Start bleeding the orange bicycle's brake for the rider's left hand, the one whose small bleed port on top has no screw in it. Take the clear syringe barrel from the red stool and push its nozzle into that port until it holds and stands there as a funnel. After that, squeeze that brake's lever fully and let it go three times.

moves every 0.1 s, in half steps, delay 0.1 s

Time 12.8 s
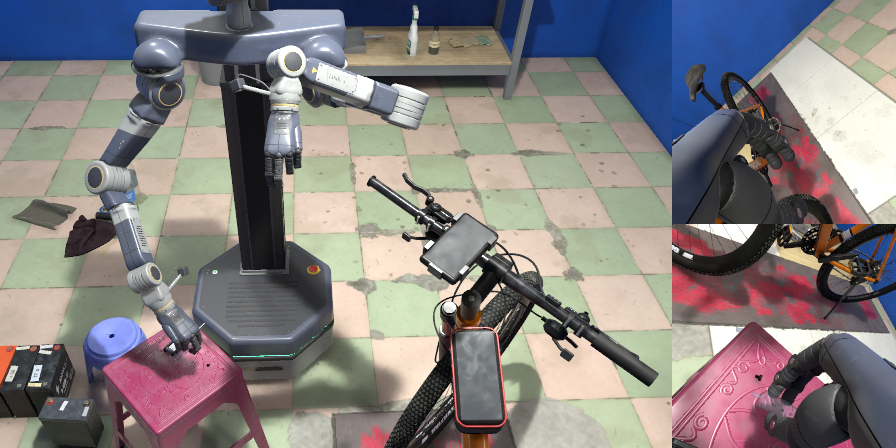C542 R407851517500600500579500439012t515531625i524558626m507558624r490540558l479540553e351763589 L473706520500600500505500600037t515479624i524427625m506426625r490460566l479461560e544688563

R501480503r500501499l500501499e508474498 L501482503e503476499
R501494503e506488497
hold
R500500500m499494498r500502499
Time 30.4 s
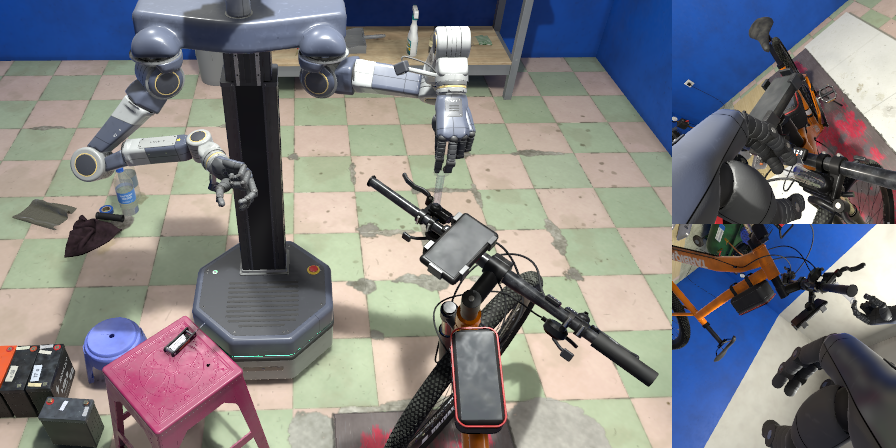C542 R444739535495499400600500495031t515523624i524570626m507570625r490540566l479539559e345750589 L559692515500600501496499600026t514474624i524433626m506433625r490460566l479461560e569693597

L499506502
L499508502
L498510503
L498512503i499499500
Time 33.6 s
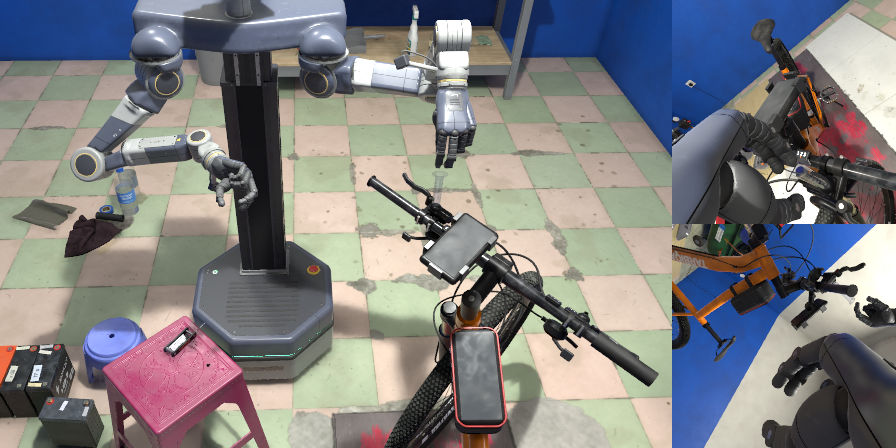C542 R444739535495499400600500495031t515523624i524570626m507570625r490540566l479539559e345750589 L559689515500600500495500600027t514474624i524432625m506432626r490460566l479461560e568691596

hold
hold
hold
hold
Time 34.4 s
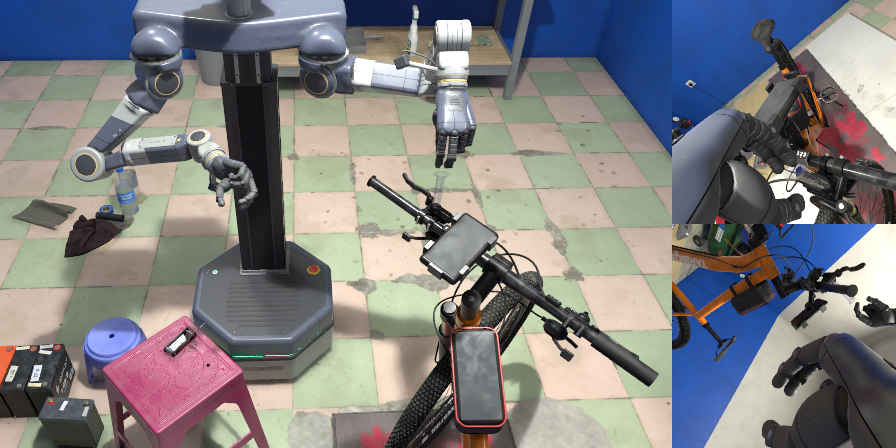C542 R444739535495499400600500495031t515523624i524570626m507570625r490540566l479539559e345750589 L559689515500600500495500600027t514474624i524432625m506432626r490460566l479461560e568691596

hold
hold
hold
hold
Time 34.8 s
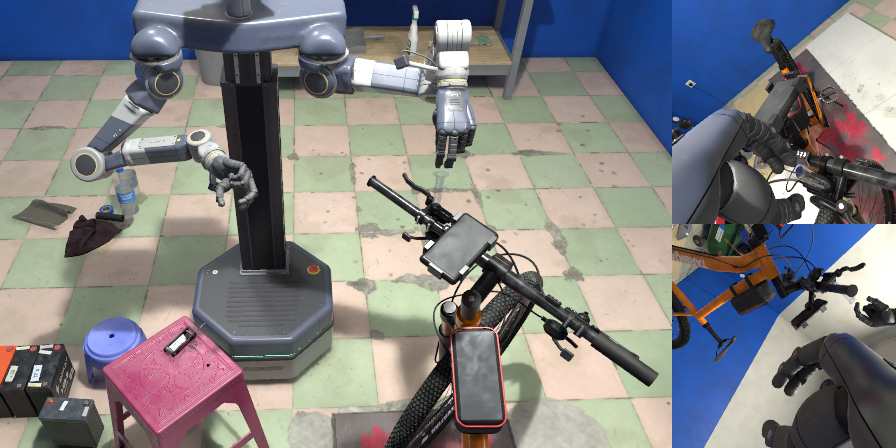C542 R444739535495499400600500495031t515523624i524570626m507570625r490540566l479539559e345750589 L559689515500600500495500600027t514474624i524432625m506432626r490460566l479461560e568691596

hold
hold
hold
hold
L498504503
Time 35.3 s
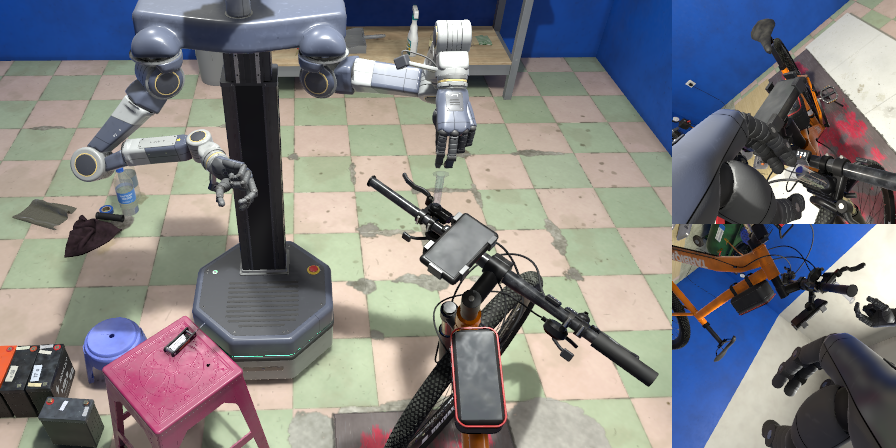C542 R444739535495499400600500495031t515523624i524570626m507570625r490540566l479539559e345750589 L559689515500600500495500600027t514474624i524432625m506432626r490460566l479461560e568691596

L498508503
L498510503
L498508503
L498508503
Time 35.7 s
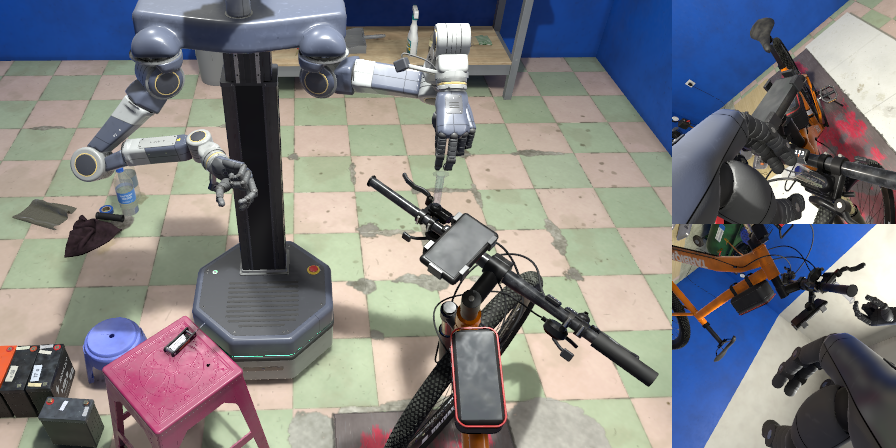C542 R444739535495499400600500495031t515523624i524570626m507570625r490540566l479539559e345750589 L559691515500600500495500600027t514474624i524432625m506432626r490460566l479461560e568693596

L498510503
L498510503
L498508503
L498508503
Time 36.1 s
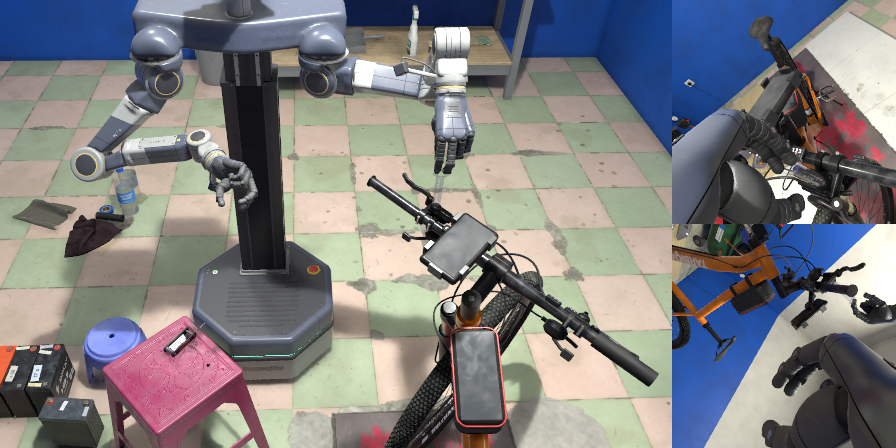C542 R444739535495499400600500495031t515523624i524570626m507570625r490540566l479539559e345750589 L559693515500600500495500600027t514474624i524432625m506432626r490460566l479461560e569694597

L498512503
L499516502m501499500e502504508
L500520500e502506508
Re500498500 L502522501e501510503
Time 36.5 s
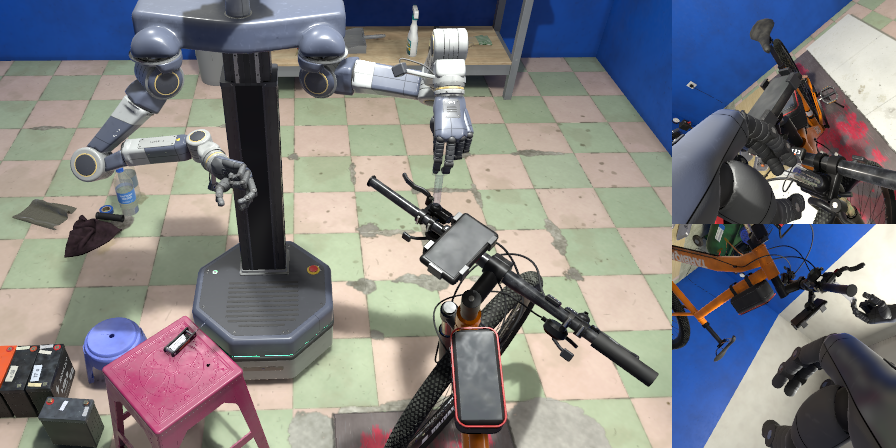C542 R444739535495499400600500495031t515523624i524570626m507570625r490540566l479539559e345751589 L558693515500600499496501600025t514474624i524434625m506434624r490460566l479461560e569695598

L503526502
L503530502i500497501m500496502
L505534503i500496502
L505538503i500495502m500495503
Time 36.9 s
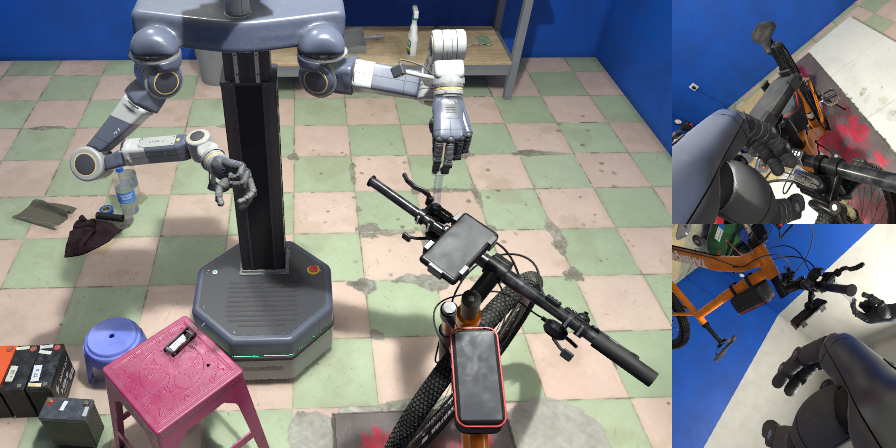C542 R444739535495499400600500495031t515523624i524570626m507570625r490540566l479539559e345750589 L558694515500600497496503600024t514474624i523435624m506435623r490460566l479461560e569696598

L506544501m500494503
L504502498502500501500i500494502m500494504
Lm501493504
hold
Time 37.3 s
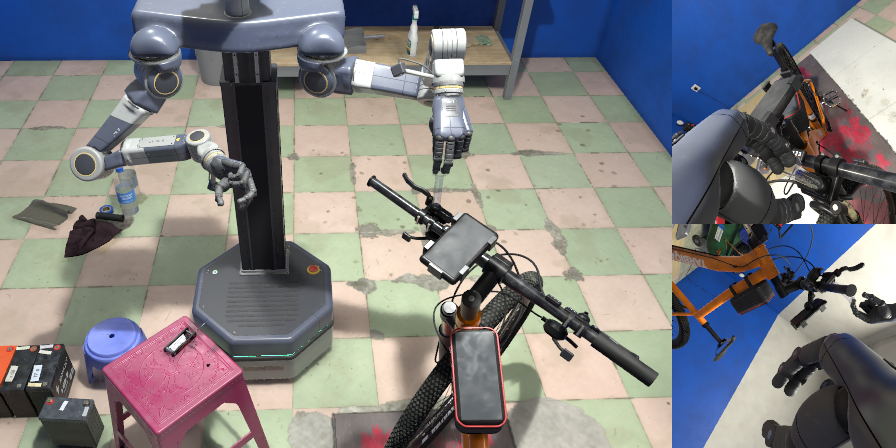C542 R444739535495499400600500495031t515523624i524570626m507570625r490540566l479539559e345751589 L558693515500600496495504600028t514474624i523431626m506431626r490460566l479461560e569696598

Li500501500m500498501
hold
R499500502 Lm500498501
L499496502i501502500
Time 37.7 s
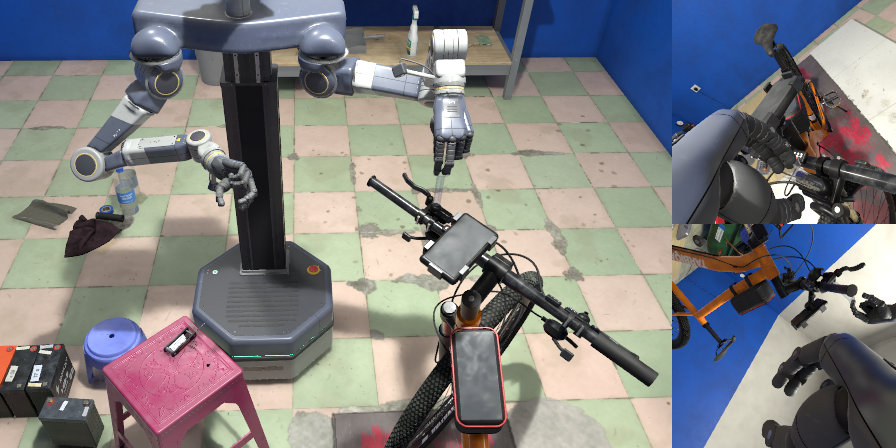C542 R444739535495499400600500495031t515523624i524570626m507570625r490540566l479539559e345751589 L558693515500600496495504600028t514474624i523431626m506432626r490460566l479461560e569696598

L501478503
L499470502i500502499
L495478504m500502499
hold
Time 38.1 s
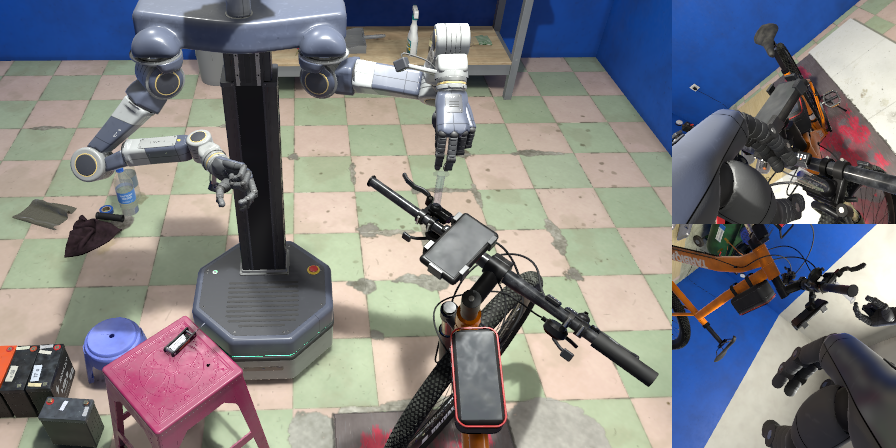C542 R444739534495499400600500495031t515523624i524570626m507570625r490540566l479539559e345751589 L559690515500600497496503600027t514474624i524433625m506430627r490460566l479461560e569693597

Li500499500
hold
hold
Lt499509500i497492500m498491500r500504503
L499498502t497524500i497486501m498488500r499500508
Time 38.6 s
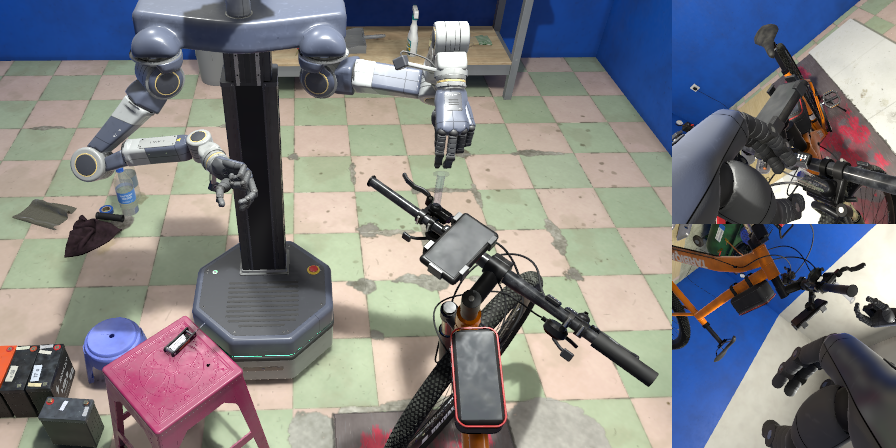C542 R444739535495499400600500495031t515523624i524570626m507570625r490540566l479539559e345751589 L558689515500600497496503600027t514474624i524432625m506432626r490460566l479461560e568693597

Lt496528500i498488500m498488500r499498510
Lt496527498r499497511
Lt496525494r499496510
Lt497523491r499494510
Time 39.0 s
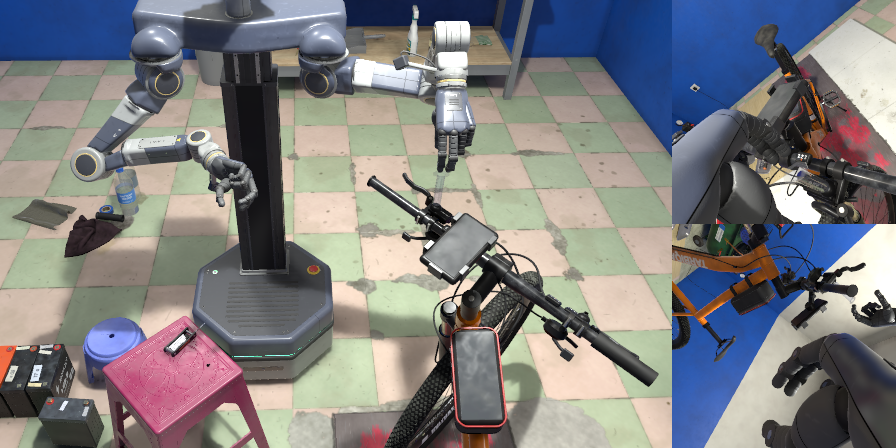C542 R444739535495499400600500495031t515523624i524570626m507570625r490540566l479539559e345751589 L559689515500600497496503600074t510507624i521419625m504419626r489460579l479461560e568693596

Lt498518491r500493510
Lr500492510
Lr499491509
Lr499490509
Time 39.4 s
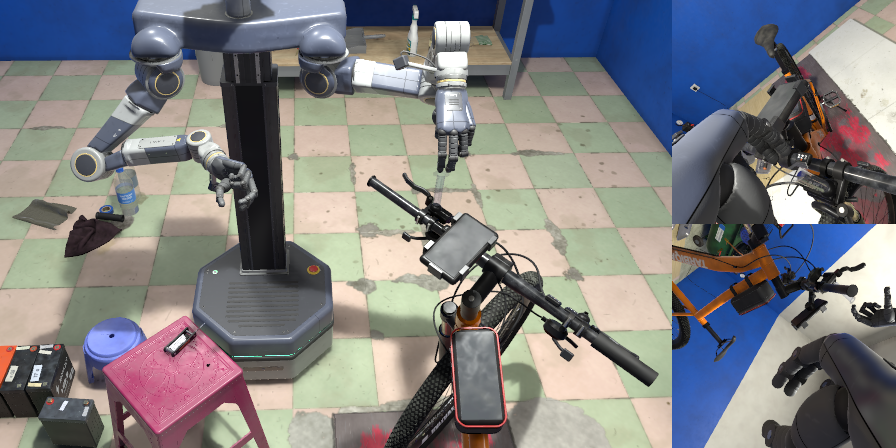C542 R444739535495499400600500495031t515523624i524570626m507570625r490540566l479539559e345751589 L559689515500600497496503600095t507528614i521419625m504418626r488451592l479461560e568693596

Lr500489508
Lr500491507
Lr500494506
L493500505500506500500r500496505
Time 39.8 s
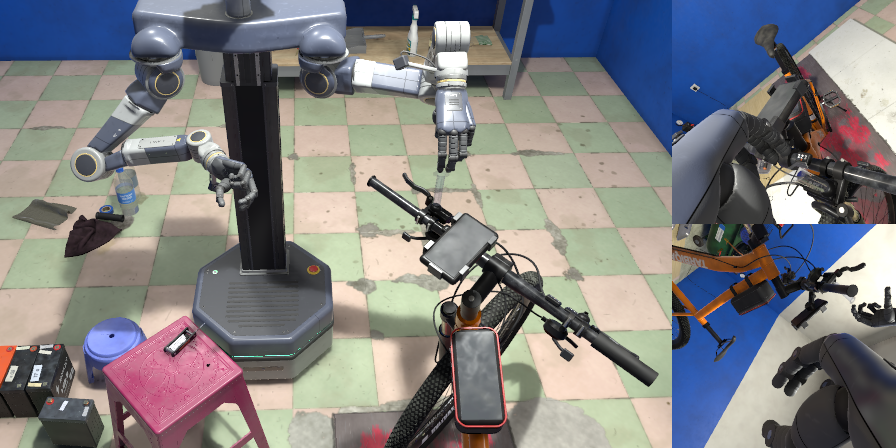C542 R444739535495499400600500495031t515523624i524570626m507570625r490540566l479539559e345751589 L559689515500600497496503600096t507529614i521419625m504418626r488438603l479461560e568693596

L487502506500512500500r500497505
L479502509500520500500r500497505e501502503
L472504512501526498500r500497504e501506503
L469506514501532498500r500496504
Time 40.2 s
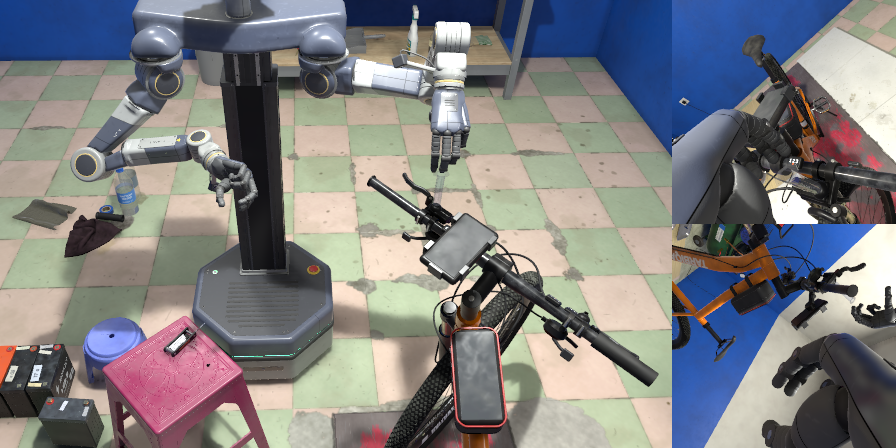C542 R444739535495499400600500495031t515523624i524570626m507570625r490540566l479539559e345751589 L556690516500600497507503600096t507529614i521419625m504418626r488433610l479461560e569693597

L464506514501534498500r500496504
L465506512500534500500r500496504
L465506512500534500500r500496504
L464506514503534499500r500496504
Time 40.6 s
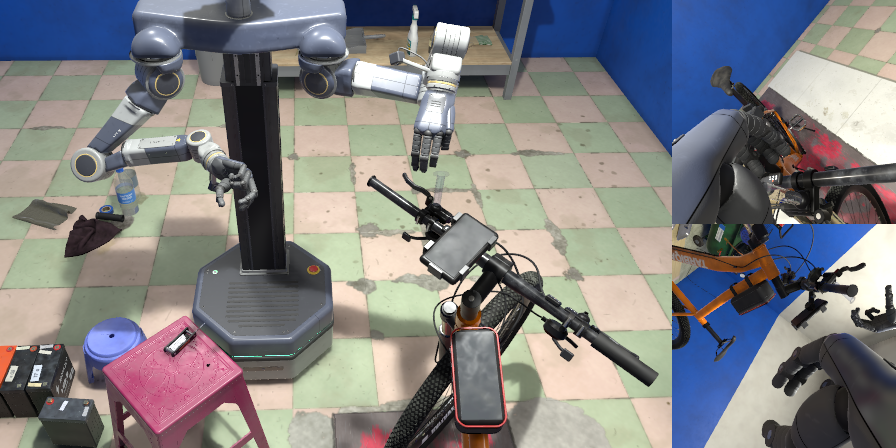C542 R444739535495499400600500495031t515523624i524570626m507570625r490540566l479539559e345751588 L549692518500600498532502595096t507529614i521419625m504418626r488428615l479461560e568696595

L464506514503534499500r500495503e497504489
L467506513502534501500r500495503e498496499
L467508513500534500500r500495503e501494503
L471518514501530498500r500496502e500506500
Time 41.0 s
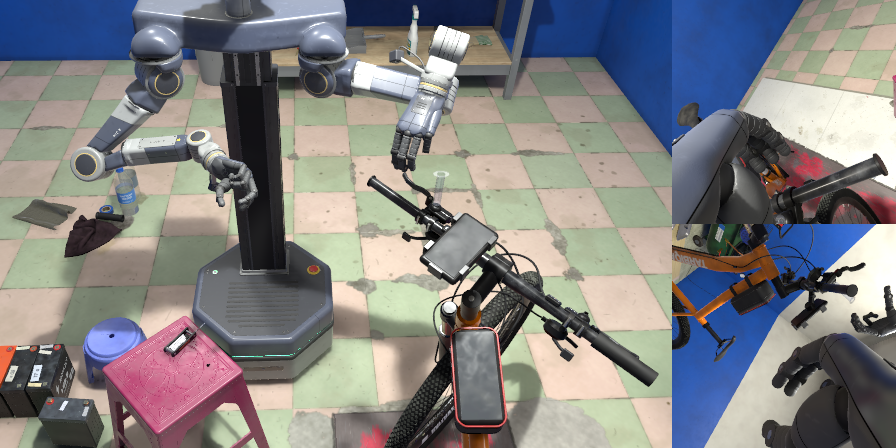C542 R444739535495499400600500495031t515523624i524570626m507570625r490540566l479539559e345751589 L541694521500600499558501582096t507529614i521419625m504418626r488420620l479461560e568697594

L476532509500522500500e499522497
L485556505502514501500e500546504
L493574505e500556512
L496578502500502500500e499560518
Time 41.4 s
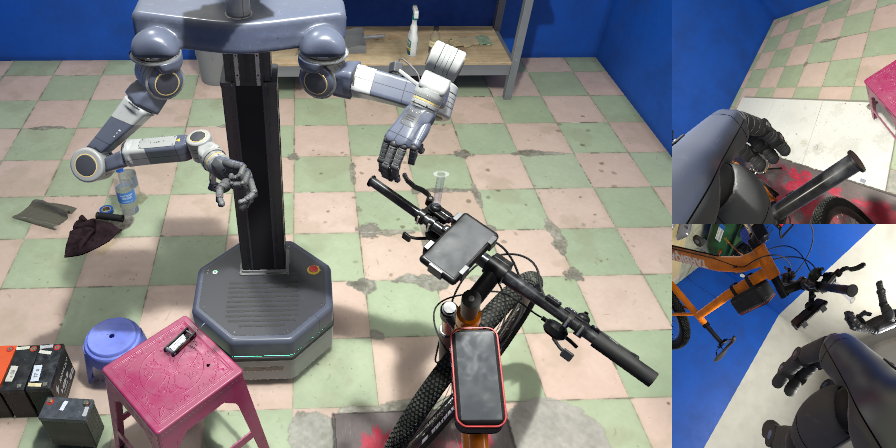C542 R444739535495499400600500495031t515523624i524570626m507570625r490540566l479539559e345750589 L537705522500600500567500574096t507529614i521419625m504418626r488419621l479461560e568705595

L498574503e498554520
L496558502
L497542501
L497524501
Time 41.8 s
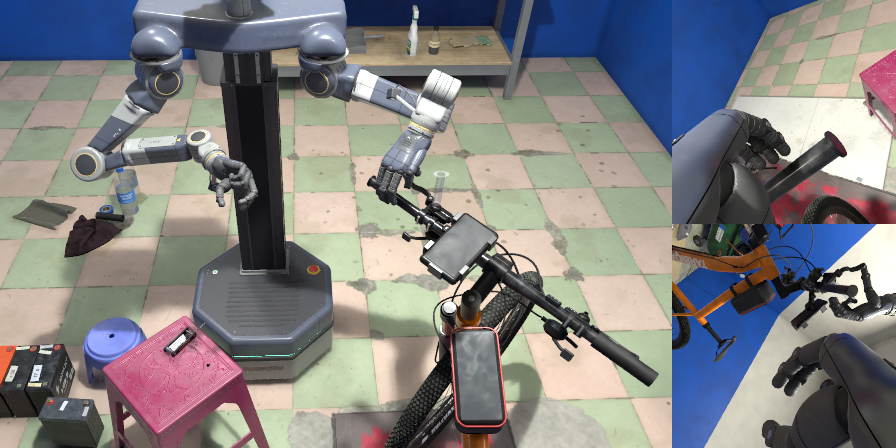C542 R444739535495499400600500495031t515523624i524570626m507570625r490540566l479539559e345750589 L537718522500600500567500574096t507529614i521419625m504418626r488419621l479461560e567713598

L499514502
hold
hold
hold
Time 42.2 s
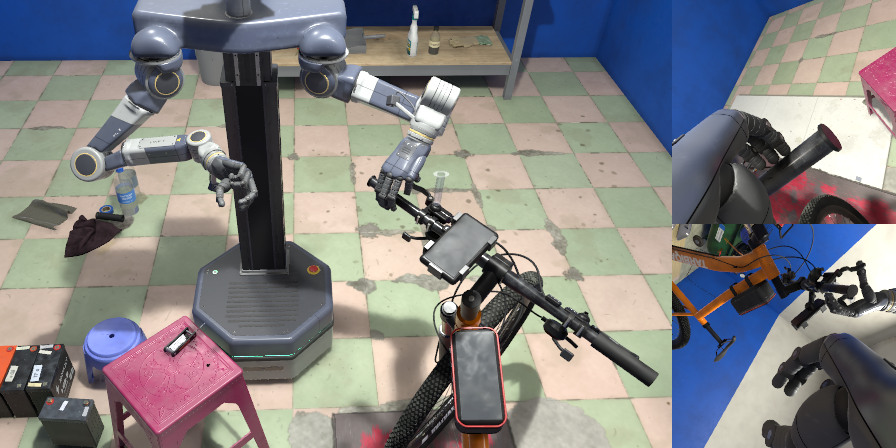C542 R444739535495499400600500495031t515523624i524570626m507570625r490540566l479539559e345750589 L537721522500600500567500574096t507529614i521419625m504418626r488419621l479461560e567716599

Lt500497502i500508500m500508500r500507500
Lt501487507
Lt503479509
Lt504478507
Lt505466508
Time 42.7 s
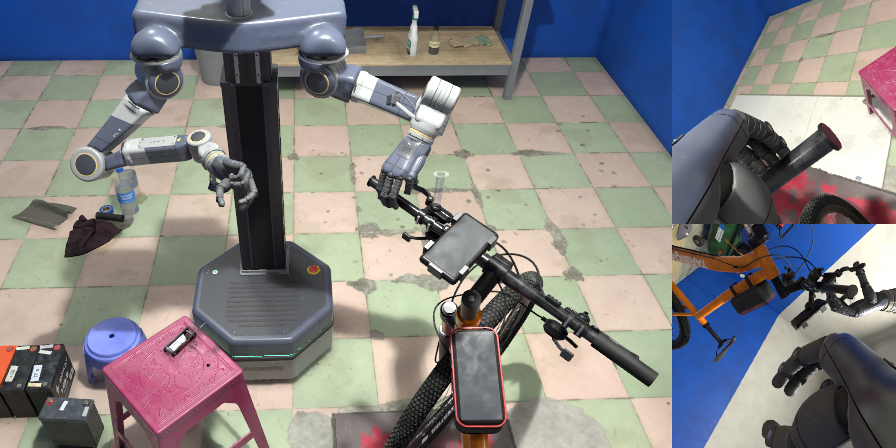C542 R444739535495499400600500495031t515523624i524570626m507570625r490540566l479539559e345750589 L538721522500600500567500574077t508518620i521426625m504426626r488425621l479461560e567716599

L494500499t505459506
Lt506456501m500501499r500502500
R497500501 Lt507453494r499503501
Lt507454490m500502498r499504501
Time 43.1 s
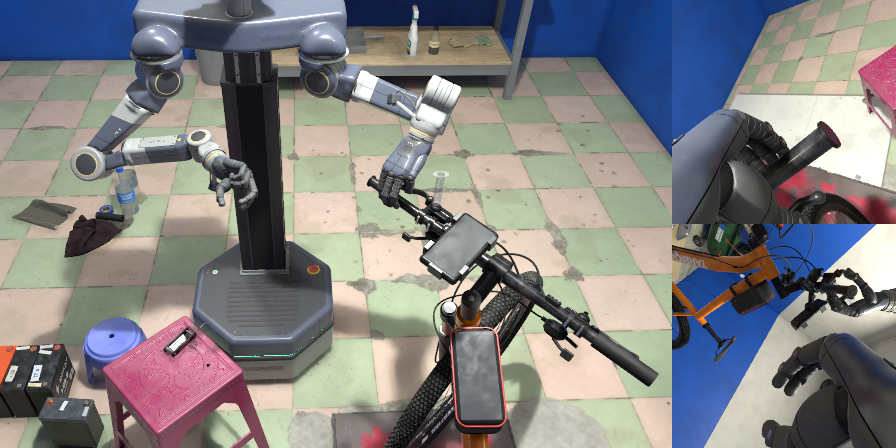C542 R445739535495499400600500495031t515523624i524570626m507570625r490540566l479539559e345750589 L538720523501600500567499574047t512488626i521426625m504425625r488424622l479461560e567716599

Lt507456485m500503498r499505500
Lt506458480r500506499
Lt505460477m500504500r501507497
Lt502480489i500492500m500494500r501499499
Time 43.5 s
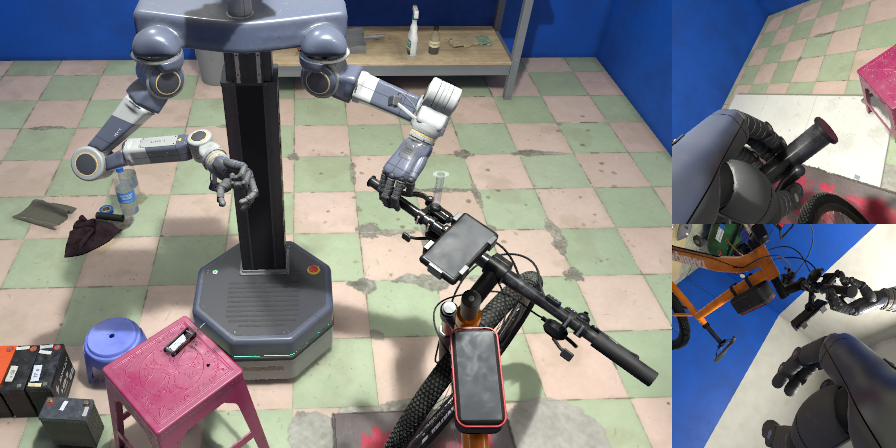C542 R445739535495499400600500495031t515523624i524570626m507570625r490540566l479539559e345750589 L538722523500600500567499574023t518464622i521426625m504425624r486424623l479461560e567717599

Lt496518502i500488500m500488499r500496500
Lt494526505i500488499r500494501
Lt492527503i500497500r499494501
Lt491522498i500503500m500501500r499499500
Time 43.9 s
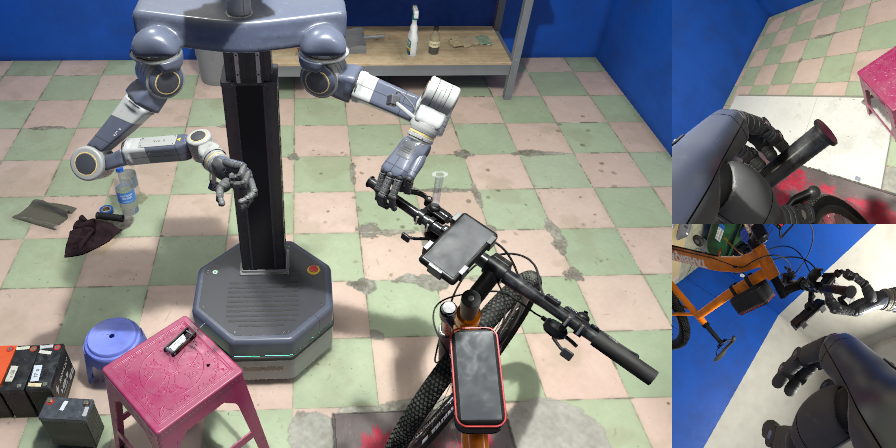C542 R444739535495499400600500495031t515523624i524570626m507570625r490540566l479539559e344750589 L537721523500600500567500574063t518492626i521414625m504414624r487418623l479461560e567717599

L499498495t489524493m500504500r500502500
R500500500 Lt489521491r500503500
Lt491518489i500501500
Lt496509494
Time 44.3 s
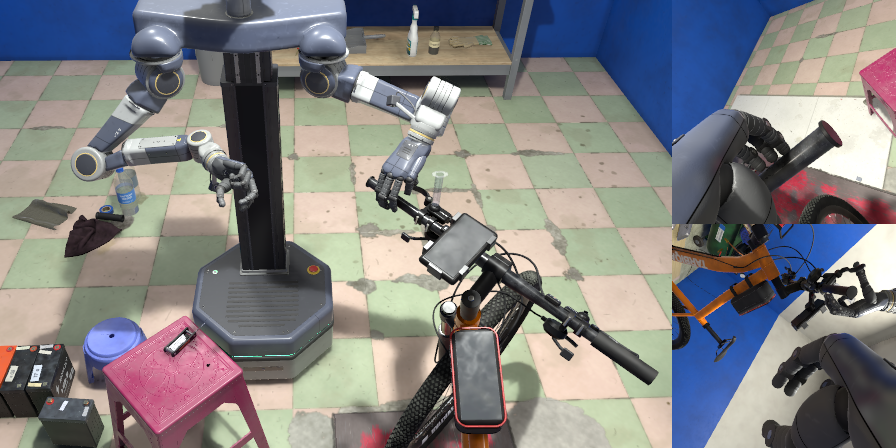C542 R445739534495499400600500495031t515523624i524570626m507570625r490540566l479539559e345750589 L537721522500600500567500574091t506523617i521418625m504417624r486419623l479461560e567716599

Lt501505497m500501501r501499499
Lt502502500
Lt502499501m500501501
Lt501499501m500500501
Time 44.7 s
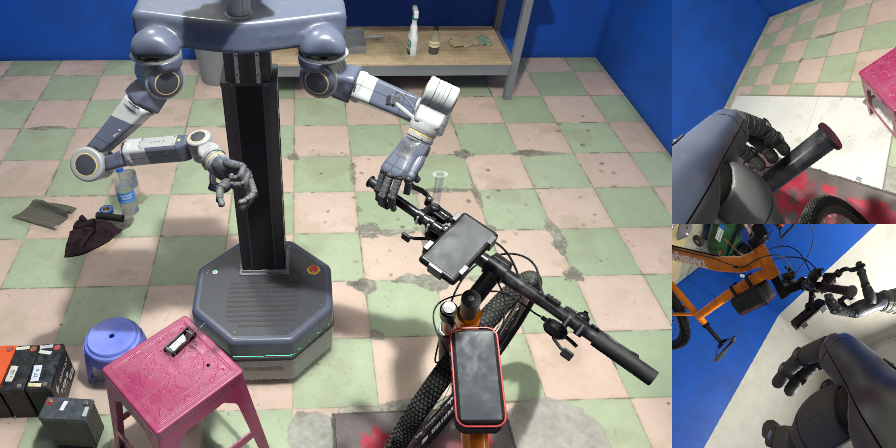C542 R444739535495499400600500495031t515523624i524570626m507570625r490540566l479539559e345750589 L537721522500600500567500574094t506527615i521418625m504418624r487418622l479461560e567716599

Lt501497502i500507501m500508501r500507500
Lt502488506i500508500
Lt503477509
Lt504474507
Lt506463507
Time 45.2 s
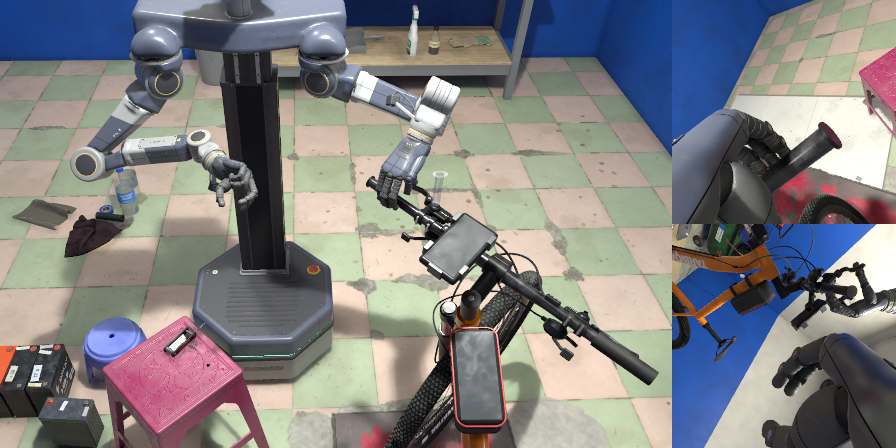C542 R444739535495499400600500495031t515523624i524570626m507570625r490540566l479539559e345750589 L537721522500600500567500574078t508519620i521425625m504426626r487425622l479461560e567716599

L496500500t505458505m500501499r501502499
Lt506455499i500501500m500503498r501504498
Lt507453493i500503501m500504498r501506498
Lt507454488m500506498r501507498
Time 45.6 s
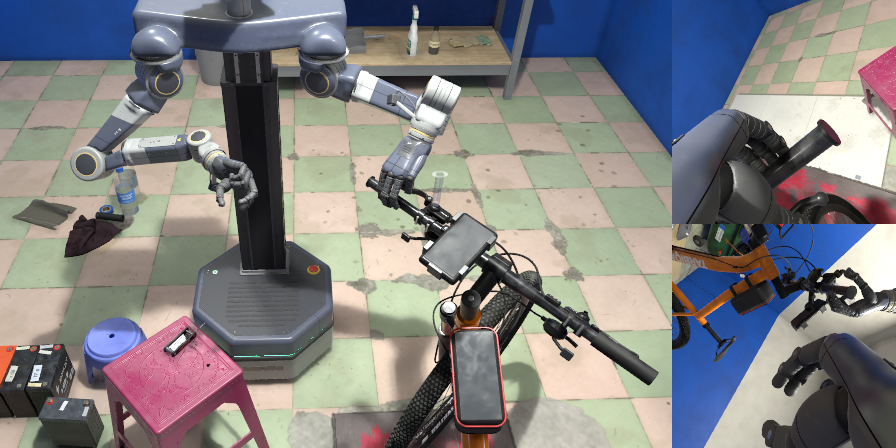C542 R444739535495499400600500495031t515523624i524570626m507570625r490540566l479539559e344750589 L538721523501600500567499574049t512489627i521425625m504424625r488424622l479461560e567716599

Lt507456484i500504500m500507499r501509499
Lt505458479i500503499m501508499r500510499
Lt504460476i500502498m501507500r500511500
Lt503461475i500500498r499512500
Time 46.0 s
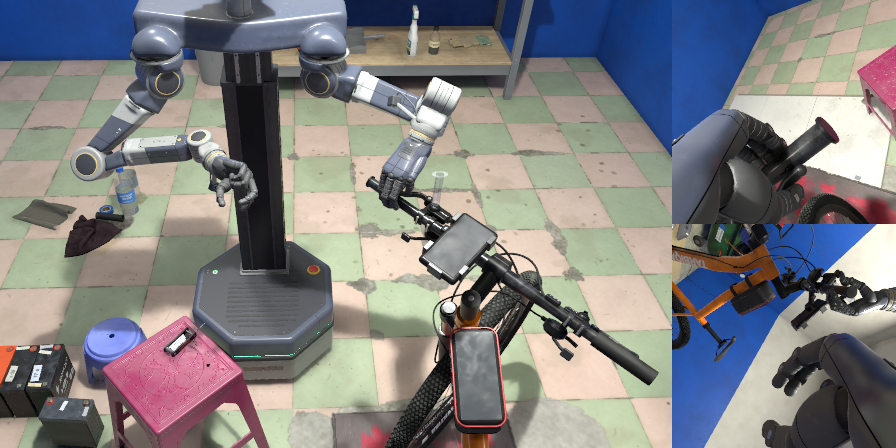C542 R445739535495499400600500495031t515523624i524570626m507570625r490540566l479539559e344750589 L538722523500600500567500574024t518465623i521427626m504426625r488424621l479461560e567717599

Lt500480488i500493499m500496500r500503500
Lt495517502i500488500m500488499r500498499
R496500500 Lt494525506i500486501m500489498r501494497
Lt493526504i500496501m500491499r502492496
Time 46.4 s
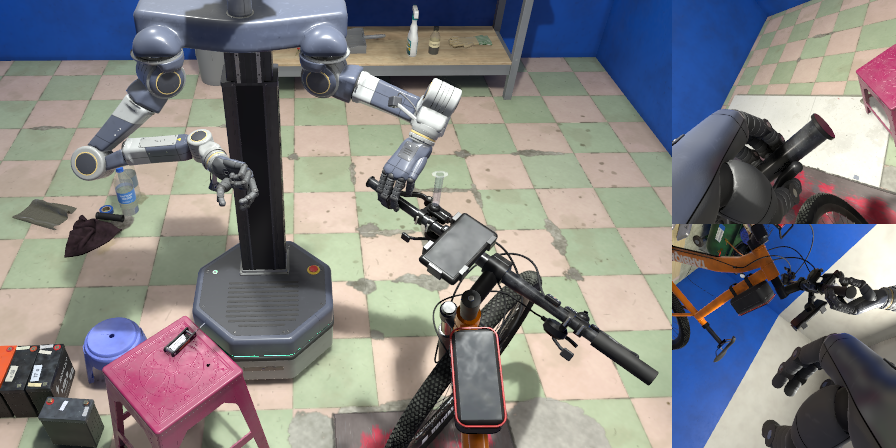C542 R445739535495499400600500495031t515523624i524570626m507570625r490540566l479539559e344750589 L538722523500600500567500574030t519466622i521420625m505422626r487423623l479461560e567717600

Lt491523499i500504501m500499500r501495499
Lt489527493m500503501r500500501
L498498496t489523491i500504500
Lt491518489r499502501
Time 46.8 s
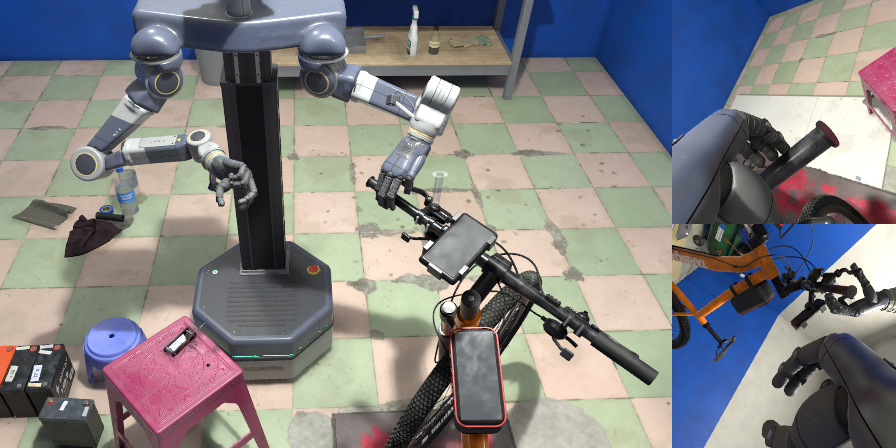C542 R444739535495499400600500495031t515523624i524570626m507570625r490540566l479539559e345750589 L538721523500600500567500574082t513514622i521418626m505416625r488416620l479461560e567717599

Lt496510493
Lt500505497
R498498503 Lt502501500i500499500
L499498502t502498502m499500500
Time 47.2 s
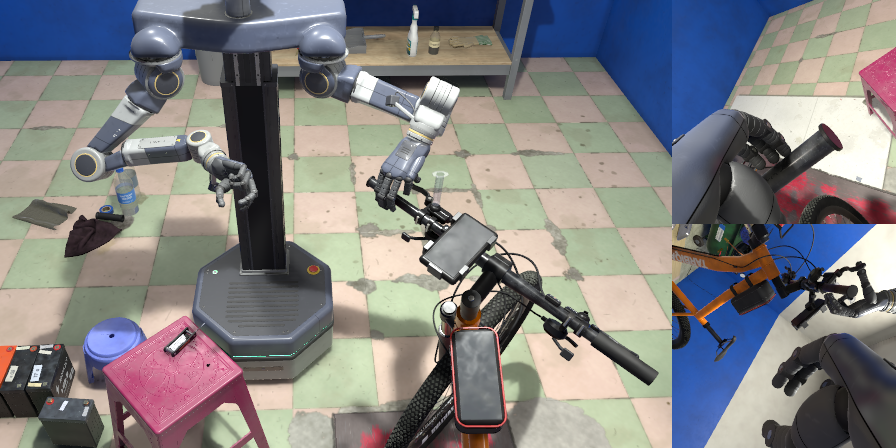C542 R444739534495499400600500495031t515523624i524570626m507570625r490540566l479539559e345751589 L537721522500600500567500574096t505529613i521419626m505418625r487418621l479461560e567716599

hold
hold
Li500508500m500508500r500508500
L498498503t501492504
